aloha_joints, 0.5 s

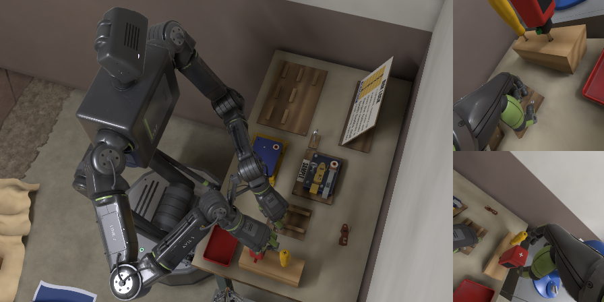R joints 58 56 -47 122 52 -92 53, 475 -244 247, -1 0 -100, 100 -3 -1, 59, tips 15 10 124, 23 84 125, 6 84 125, -10 40 66, -22 39 60. L joints 33 1 -54 88 11 -73 27, 467 -96 29, 0 1 -100, -86 51 1, 11, tips 17 -29 107, 18 -66 108, 6 -43 74, -10 -40 66, -21 -39 60. Torso joints 443. Base. Camera 669 -725 1755, -22 42 -88, 94 33 -7
[0.573, 0.010, -0.948, 1.533, 0.186, -1.280, 0.472, 0.11, 0.017, -0.029, 0.107, 0.018, -0.066, 0.108, 0.006, -0.043, 0.074, -0.010, -0.040, 0.066, -0.021, -0.039, 0.060, 1.018, 0.974, -0.812, 2.128, 0.911, -1.603, 0.919, 0.61, 0.015, 0.010, 0.124, 0.023, 0.084, 0.125, 0.006, 0.084, 0.125, -0.010, 0.040, 0.066, -0.022, 0.039, 0.060, 0.443, 0.000, 0.000, 0.000]

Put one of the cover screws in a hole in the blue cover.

[0.570, 0.008, -0.949, 1.504, 0.184, -1.251, 0.468, 0.11, 0.017, -0.029, 0.107, 0.018, -0.066, 0.108, 0.006, -0.044, 0.074, -0.010, -0.040, 0.066, -0.021, -0.039, 0.060, 1.020, 0.973, -0.811, 2.129, 0.912, -1.606, 0.920, 0.61, 0.015, 0.010, 0.124, 0.023, 0.084, 0.125, 0.006, 0.083, 0.125, -0.010, 0.041, 0.066, -0.021, 0.039, 0.060, 0.443, 0.000, 0.000, 0.000]
